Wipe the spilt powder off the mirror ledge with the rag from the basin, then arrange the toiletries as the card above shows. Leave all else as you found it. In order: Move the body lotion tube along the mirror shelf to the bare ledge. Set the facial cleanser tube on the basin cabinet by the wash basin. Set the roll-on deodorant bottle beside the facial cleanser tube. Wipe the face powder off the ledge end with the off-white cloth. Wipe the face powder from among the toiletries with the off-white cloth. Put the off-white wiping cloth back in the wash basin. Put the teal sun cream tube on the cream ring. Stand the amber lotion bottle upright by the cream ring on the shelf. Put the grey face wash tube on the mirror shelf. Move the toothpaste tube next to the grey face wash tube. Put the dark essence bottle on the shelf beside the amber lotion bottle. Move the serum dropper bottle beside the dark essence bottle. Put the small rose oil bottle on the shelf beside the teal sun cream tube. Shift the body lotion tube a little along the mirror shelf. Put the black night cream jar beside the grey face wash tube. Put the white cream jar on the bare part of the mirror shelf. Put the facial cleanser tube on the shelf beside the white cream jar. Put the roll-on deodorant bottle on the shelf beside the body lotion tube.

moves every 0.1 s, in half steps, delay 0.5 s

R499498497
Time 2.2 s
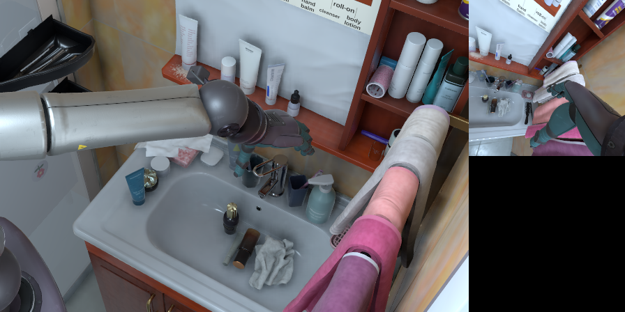C554 R522709405500600500582500557096t515488623i521606624m504606625r487607622l472604602e422635353

hold
Ri501500500r500489501l500498501
Ri502500500m501500500r500458494l502476507
Ri502500500m502500500r502437467l506446496
Rm502500500r503450448l507440468
Rl505463455
Rl501489465
Rl500500486
Rt500501500i500499500m500499500r500501495l500501494
R492506506506502500500t500512501i500485501m500488500
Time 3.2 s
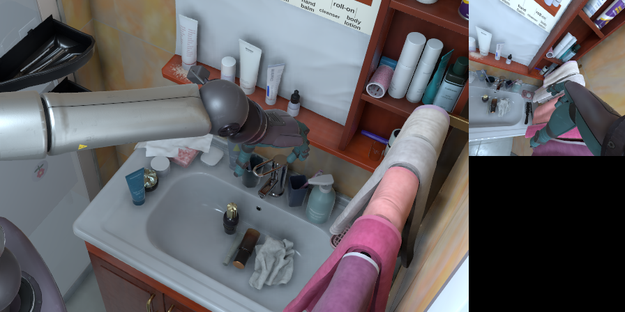C554 R522709405500600500582500557096t515488623i523605624m505606625r489549602l476561605e422635353

R485514520515502499500
R469530543527506496500t500514501i501487500m500488500
R455546567535510495500t500512500i501489500m500488500
R443560585541518497500t500512500i500495500m500488500
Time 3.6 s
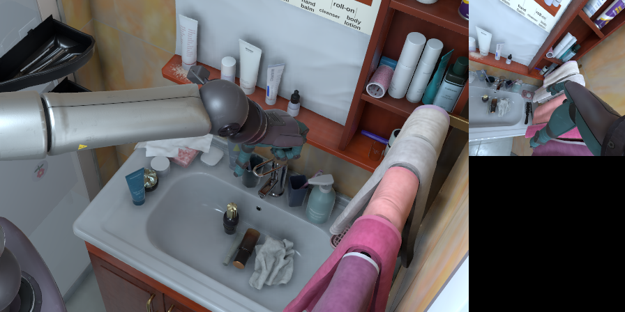C554 R522709405500600500582500557096t515488623i523605624m506606625r490539570l478538562e422635353

R436566595544522500500t500505500i500495500m500495500
R432568598545526504500t499500500i500499500
R432566600544530506500t500508500i500494500m500496500r500500499l500500499
R432562600542532507500t501500500i500499500m500499500l501500500
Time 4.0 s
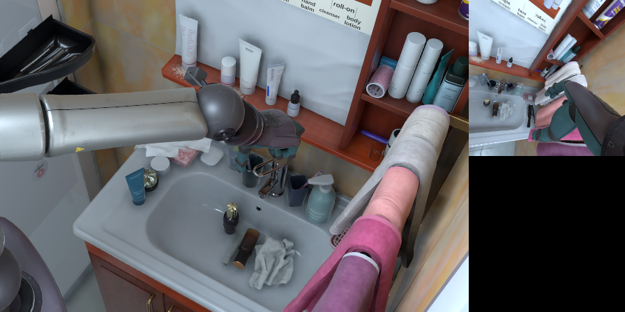C554 R519712409501600508583495555073t515502624i524589625m506592625r490540566l479539560e420635353

R432558600540534507500t501511499i499494500m500494499r500500498l500500499
R432554600537536508500t500498500i500501500m500499500r500500501l500500501
R432552600537538508500r500500501
R432550600535538507500
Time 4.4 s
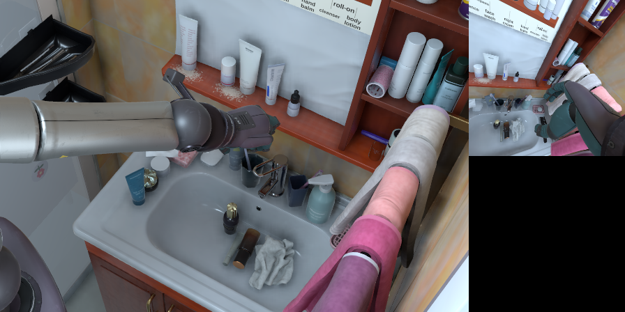C554 R510722425503595531589483543059t515510624i524583625m506585625r490540566l479539560e420635353

R432550600535538507500t500498500
R432546600534540507500l500500499
R433544602534540507500
R432544606532540504500
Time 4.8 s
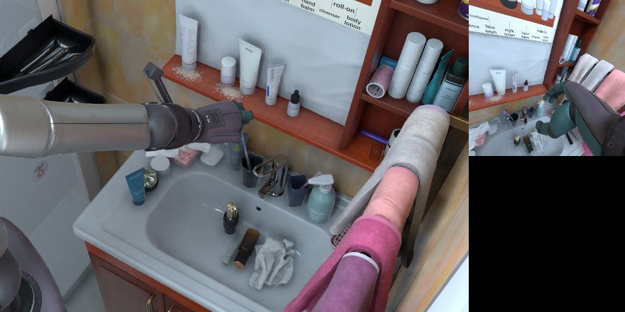C554 R499731442507586550596480521050t515515624i523579625m506580625r490540566l479539560e427636358

R431544608532540504500
R433544611533540502500
R433542615535542503500
R436544618534542500500
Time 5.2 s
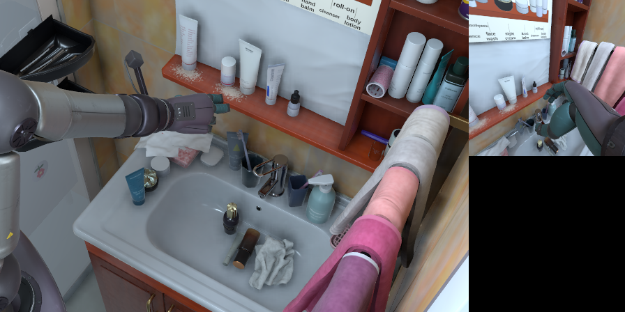C554 R489739459515576563598483497054t515512624i524581625m506581625r490540566l478539560e437641370

R440544621534542500500
R447548624532540498500
R455548624533538496500
R470546612529534495500
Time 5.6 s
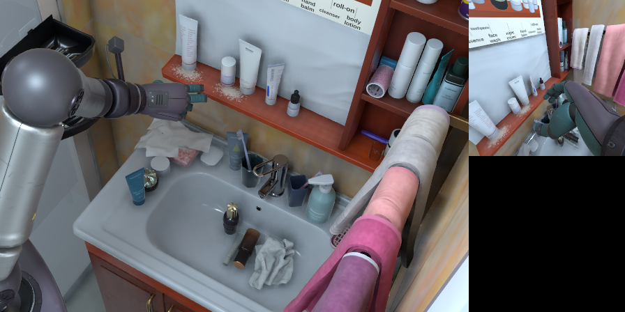C554 R479745477528565571596488474054t515512624i524581625m506581625r490540566l478539559e444652391

R485540592522528497500
R497528562514520496500
R502514532507512498500
hold
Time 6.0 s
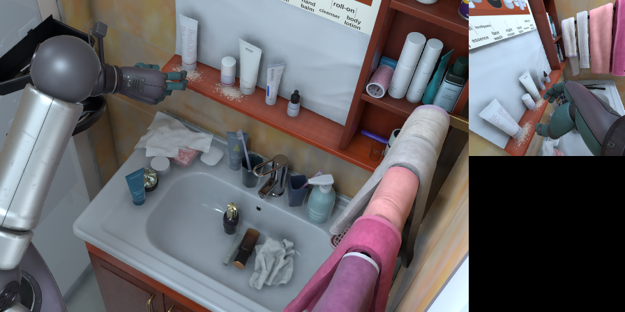C554 R471752496544552573587495451054t515512624i524581625m506581625r490540566l478539559e442670414

hold
hold
hold
hold
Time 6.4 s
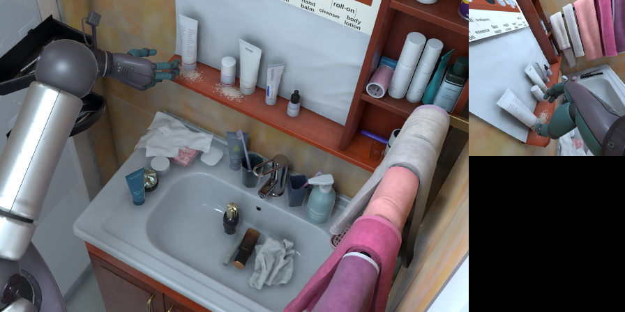C554 R468758511556543571579500438054t515512624i524581625m506581625r490540566l478539559e437684425

hold
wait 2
R498496493
hold
hold
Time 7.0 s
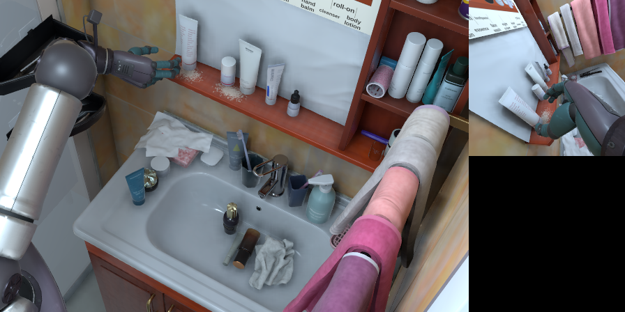C554 R469758512557542570578500437054t515512624i524581625m506581625r490540566l478539559e437685426

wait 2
R513506513
R529516528
R544528546
R554534555
R550532554
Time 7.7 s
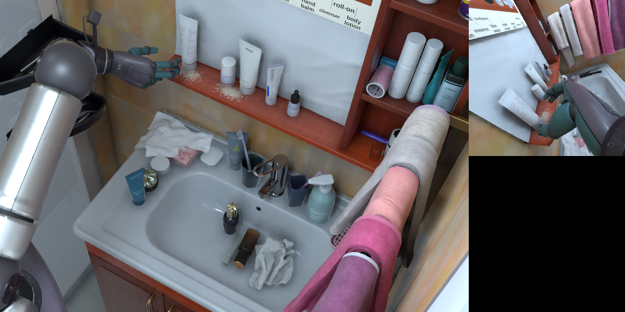C554 R468758512557542570578500437054t515512624i524581625m506581625r490540566l478539559e437685426

R542528545
R533522536
R527518528
R519510519
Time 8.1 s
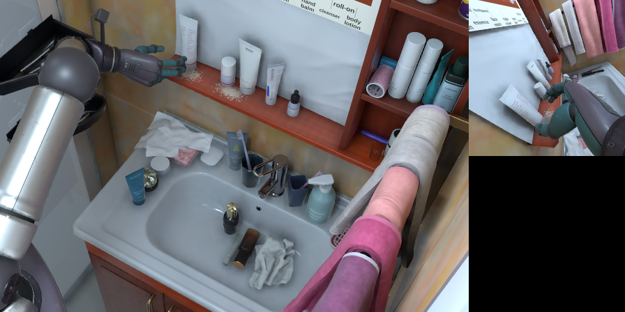C554 R474762518557542570578500437054t515512624i524581625m506581625r490540566l478539559e438691428

hold
hold
hold
hold
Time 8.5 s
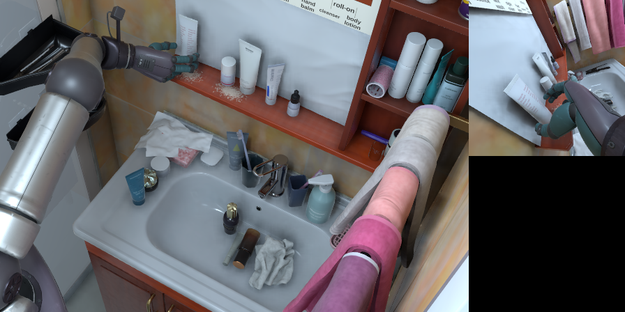C554 R480766525557542570578500437054t515512624i524581625m506581625r490540566l478539559e437700431

Rt500505500i500495500m500495500
hold
Rt500505500i500495500m500495500
Rt500504500i500495500m500495500
R499498496t500504500i500495500m500495500
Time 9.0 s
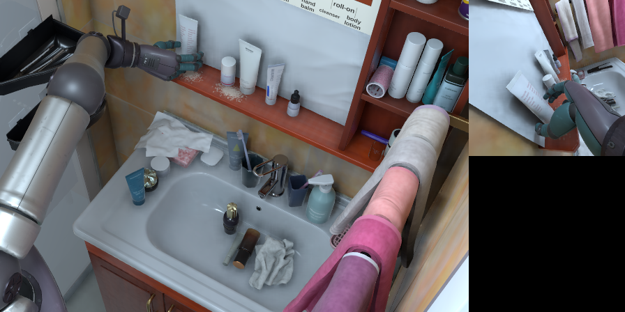C554 R481767527557542570578500437054t515512624i524581625m506581625r490540566l478539559e437702432

Rt500504500i500495500m500495500
Rt500504500i500495500m500495500
Rt500501500i500495500m500495500
Rt500502499i500499499m500499499
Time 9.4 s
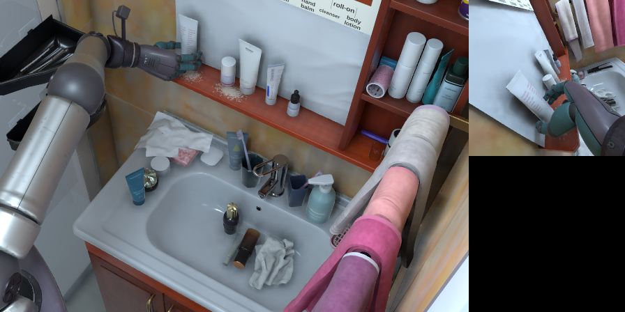C554 R481767527557542570578500437042t515518625i524575625m506575625r490540566l478539559e437702432

Rt500508499i499498499m500498499r500500498l501500499
Rt501513498i499497499m500497498r500500497l501500497
Ri499495500m500495499r500500497
R499496496t501512498i500493499m500494498r500500497l501500497
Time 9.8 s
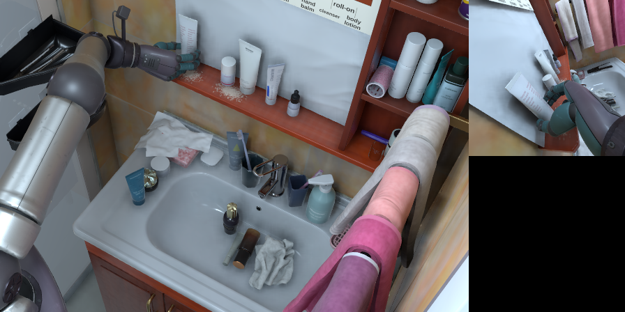C554 R481767527557542570578500437035t515520625i524570626m506570626r490540566l478539559e437702432

R501488492r500500497
R503478484m500494498r500500497l500500498
R514470464499500497500r500500497l500500498
R526470439496504494500
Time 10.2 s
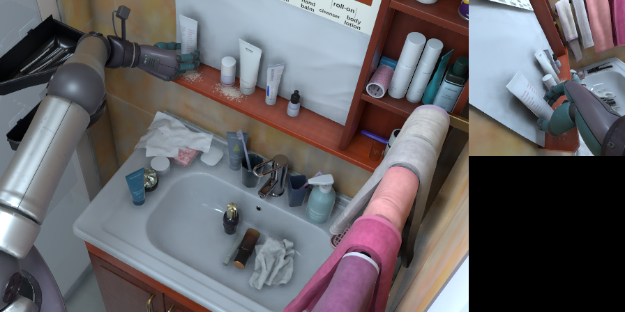C554 R481767527557542570578500437033t515522624i523570625m506570625r490540564l479539557e437702432

R543470413494506492500r500501497l500501498
R557472395493508489500
R571474386493506489500
R580476383492504491500t501512498m500495499r499501499l500501499
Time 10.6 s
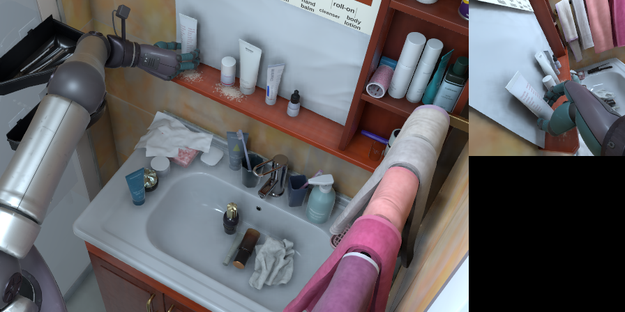C554 R482765525557542570578500437031t515522624i524569625m506569625r490540560l479539554e438699431

R588478385492500491500
R593482387494496494500
R602486394493490496500r500501499l500501499
R610490401494484498500
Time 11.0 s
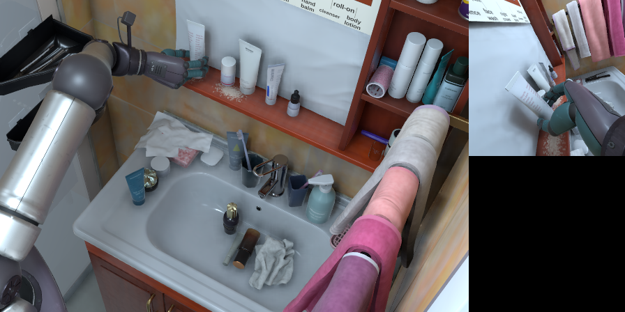C554 R490761511561542567576494435031t515522624i524568625m506568625r491541557l479540552e444689425

R619492412497478501500
R627498421501472504500
R634502432502468507500
R636506443503464509500
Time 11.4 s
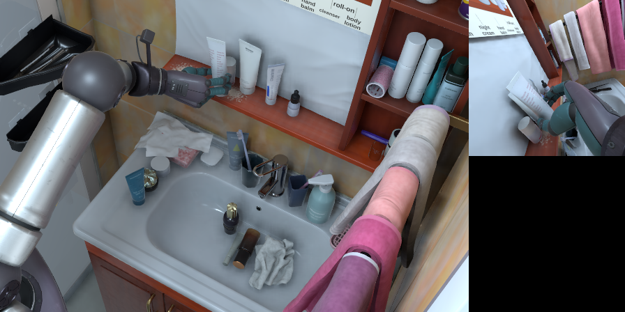C554 R505758494562542567576488437031t515523625i524568625m506569625r490541557l478541551e452679415

R639512455505462512500
R634514468506464513500t503511497r500501500
R617518477505468510500
R591516485506476508500
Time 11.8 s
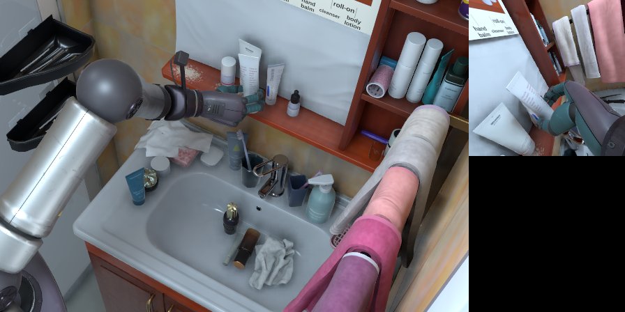C554 R524758483552543574584489448031t515523625i524568625m506569625r490542556l478542551e461673403

R557510491503484505500
hold
hold
hold
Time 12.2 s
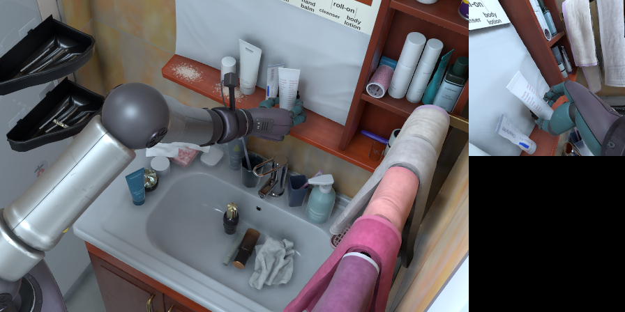C554 R544760478534543584593495465031t516523624i524569625m506568625r490543556l478542551e472676392

hold
hold
hold
R515504499502496501500
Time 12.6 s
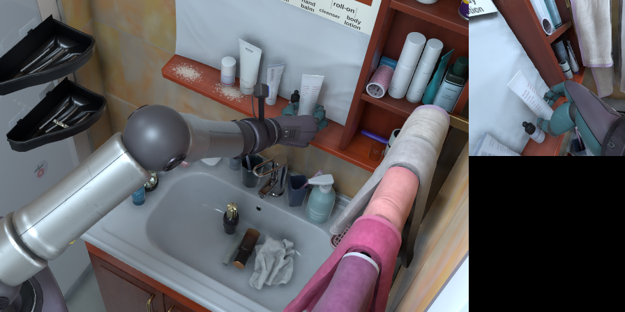C554 R551762477527543586596498471031t516523624i524569625m506568625r490543556l478542551e477679388

R532510500503494503500t500511498
R537520502503494503500
R532524504
R518524504502496501500
R506520502
R501512498
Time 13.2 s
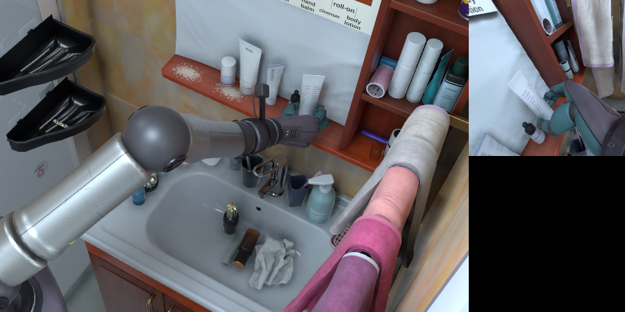C554 R552762478526543587596498472031t516523624i524569625m506568625r490543556l478542551e478681387

hold
hold
hold
R499500497t501506499i499497499m500497499
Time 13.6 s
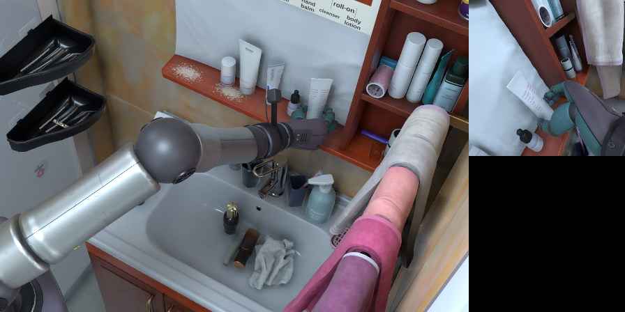C554 R557766479523542588597500475031t515523624i524568625m506568625r490543556l478542551e481686387

Rt499500500i499500500m499500500
R499500497t500498500i500502500m500502500
Rt500496500i500504500m500504500
Rt500492500i500509500m500510500r500499502l500499501
Rr500498504l501497503
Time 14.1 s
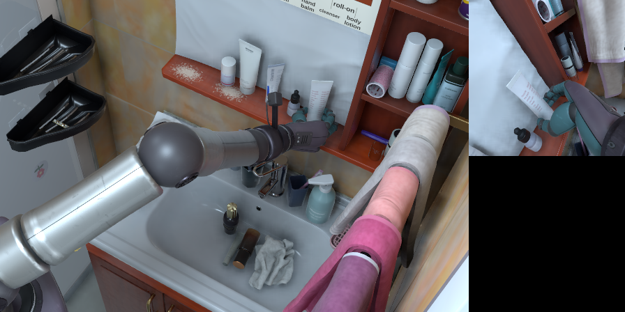C554 R557767479523542588597500475031t516523624i524568625m506568625r490543556l478542551e482687387

Rt500497500m500505500r500499503l500499504
Rr500499506l500499503
Rr500499505l500501504
Rr500499505l501499504
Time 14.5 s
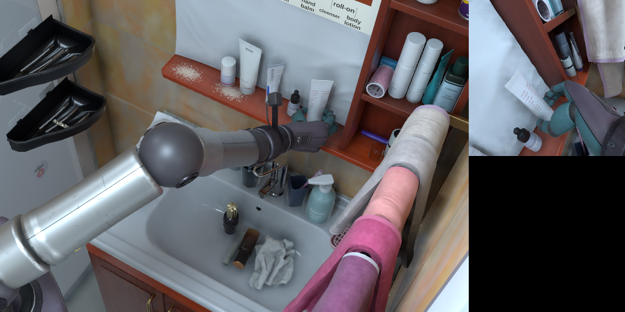C554 R557767479523542588597500475038t516519624i524572625m506572625r490543556l478542551e482687387

Rr500500502l501499504
Rr500500502
hold
hold
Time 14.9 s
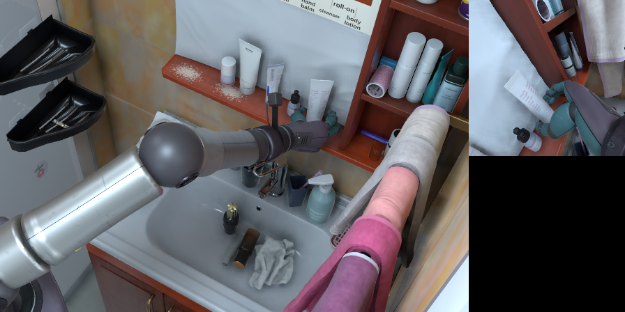C554 R557767479523542588597500475049t515514624i524579625m506579626r490541562l478540555e482687387

R495492484t500496500i500505500m500505500
R491484470
R487476456
R479470447499502502500
R458462447497506501500
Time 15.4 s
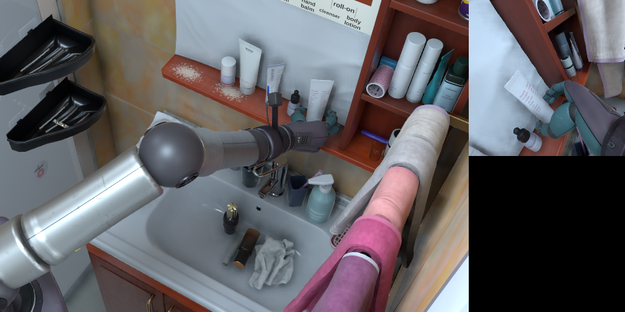C554 R557767479523542588597500475049t515515624i524579625m506579626r490540566l479539560e482687387

R436456450497512503500
R405452463497518501500
R378454479500522500500
R363462506503526497500
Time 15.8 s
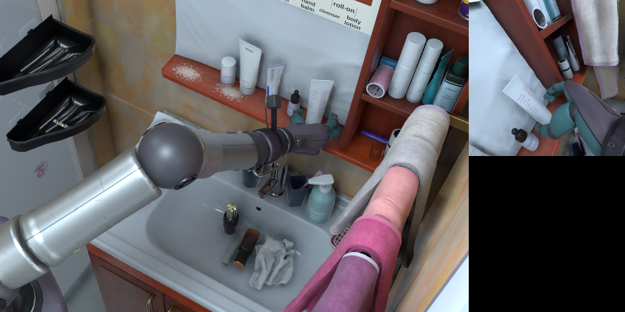C554 R556765474523542588597500475057t515511624i524583625m506583625r490540566l479539560e482683383

R357472531506528494500
R362482556511526491500
R368490575516526490500
R379494589518524491500
